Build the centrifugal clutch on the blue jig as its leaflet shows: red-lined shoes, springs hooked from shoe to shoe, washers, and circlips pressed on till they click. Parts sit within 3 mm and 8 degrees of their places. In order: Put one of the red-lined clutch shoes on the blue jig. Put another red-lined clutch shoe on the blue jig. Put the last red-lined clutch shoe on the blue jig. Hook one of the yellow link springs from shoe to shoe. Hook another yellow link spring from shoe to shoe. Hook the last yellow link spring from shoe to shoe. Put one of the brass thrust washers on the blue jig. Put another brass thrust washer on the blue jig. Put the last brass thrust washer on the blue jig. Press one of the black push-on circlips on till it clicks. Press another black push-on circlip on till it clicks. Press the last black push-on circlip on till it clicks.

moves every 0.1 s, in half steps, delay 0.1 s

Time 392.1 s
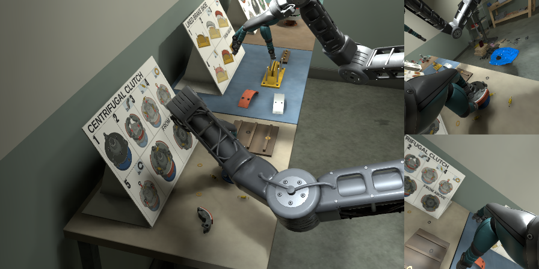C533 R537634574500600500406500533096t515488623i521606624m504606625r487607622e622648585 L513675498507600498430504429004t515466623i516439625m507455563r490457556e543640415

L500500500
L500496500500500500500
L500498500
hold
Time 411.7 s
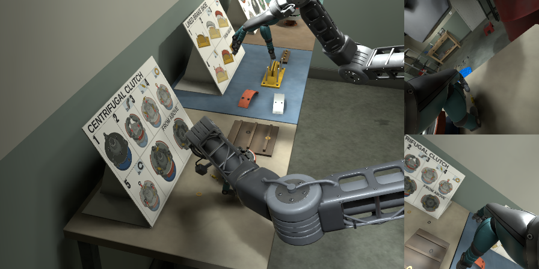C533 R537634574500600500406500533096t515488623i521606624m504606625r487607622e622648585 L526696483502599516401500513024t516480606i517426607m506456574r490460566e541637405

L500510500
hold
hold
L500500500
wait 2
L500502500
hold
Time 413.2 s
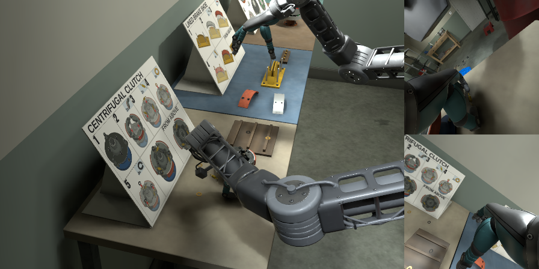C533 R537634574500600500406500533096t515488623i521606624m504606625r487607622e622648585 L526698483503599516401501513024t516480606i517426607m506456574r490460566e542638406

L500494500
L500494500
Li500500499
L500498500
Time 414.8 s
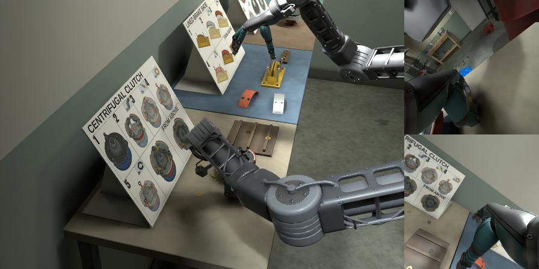C533 R537634574500600500406500533096t515488623i521606624m504606625r487607622e622648585 L526697483502599516401500513014t517475607i517434608m506456572r490460564e542638405

hold
Lm500500497r500499497
L500494500
L499484498
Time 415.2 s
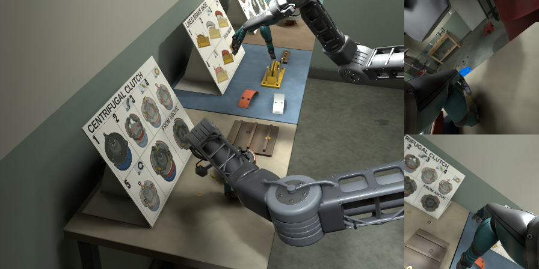C533 R537634574500600500406500533096t515488623i521606624m504606625r487607622e622648585 L526697483502599516401500513014t517474607i517434609m506456568r490459561e542638405

L499472498
L499460498
L500440500
L499426503503496501500
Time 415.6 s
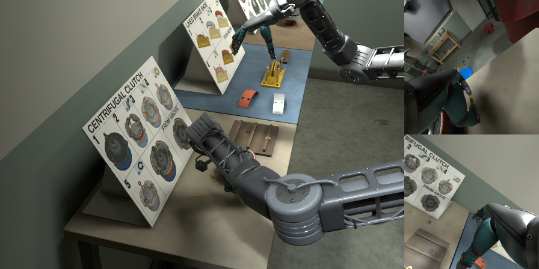C533 R537634574500600500406500533096t515488623i521606624m504606625r487607622e622648585 L526692482502599516401500513014t517474607i517435609m506456567r490459559e541636404

L499430513507482506500e495474476
L498448522513468512500e498480462
L499468530519458514500e503494454
L500486532523454514500e507504448
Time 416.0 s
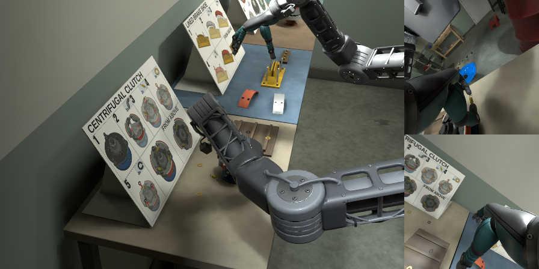C533 R537634574500600500406500533096t515488623i521606624m504606625r487607622e622648585 L526678485496598520400495502014t517475607i517435609m506456567r490459559e540631400

L501496534527454513500
L499498535529454514500
L499502535532456511500
L499502535534458510500
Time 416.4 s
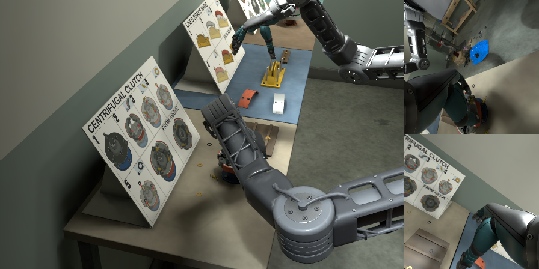C533 R537634574500600500406500533096t515488623i521606624m504606625r487607622e622648586 L525676492477592532406488468014t517475607i517435609m506456567r490459559e542633389

L498502533535460507500
L500500532535462507500
L500502526530470505500
L499502520523478504500
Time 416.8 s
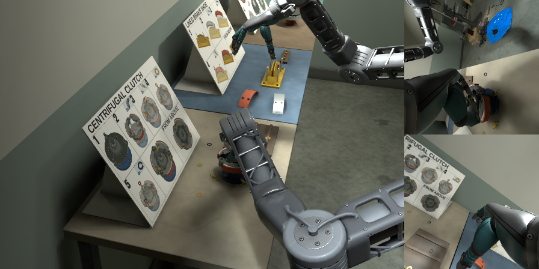C533 R537634574500600500406500533096t515488623i521606624m504606625r487607622e622648586 L524675500461581544420494440014t517475607i517435609m506456567r490459559e546638381

L500500511514488503500
hold
L500500500
hold
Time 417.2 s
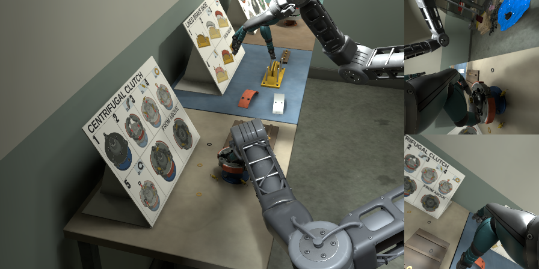C533 R537634574500600500406500533096t515488623i521606624m504606625r487607622e622648585 L524675503455575548427500432014t517474607i517435609m506456567r490459559e548641378

L500502500499502498500
L504510494496500495500
L507518486490500491500
L507522486490500491500
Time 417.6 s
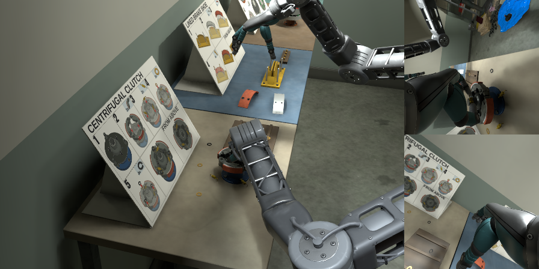C533 R537634574500600500406500533096t515488623i521606624m504606625r487607622e622648585 L524677502457577547427500432014t517475607i517435609m506456567r490459559e548641378

L504516490493500494500e498494501
L502510495497500497500
hold
L500502500
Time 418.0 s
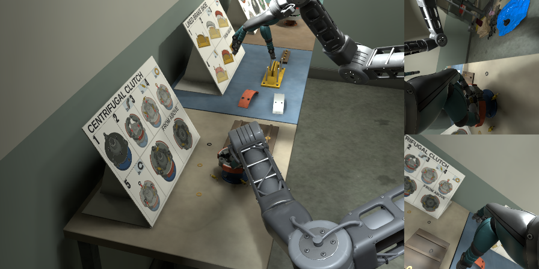C533 R537634574500600500406500533096t515488623i521606624m504606625r487607622e622648585 L525680500460581543427500432014t517475607i517435609m506456567r490459559e547640378

R501500502
hold
L500502500503498503500
L502506499504498505500
L504508498507498506500
